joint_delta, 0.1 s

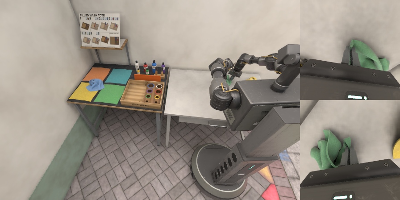R joints 88 6 -123 48 -57 11 -6, 698 -188 808, 17 -2 -98, -57 -82 -8, 4. L joints 88 -13 -125 47 -53 21 65, 619 -39 808, 6 -13 -99, 100 -7 7, 5. Torso joints 724. Base. Camera -486 644 1855, 67 3 -74, -2 -100 -6

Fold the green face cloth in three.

R516515525541478477546498 L521527522549490484509498 B500500500
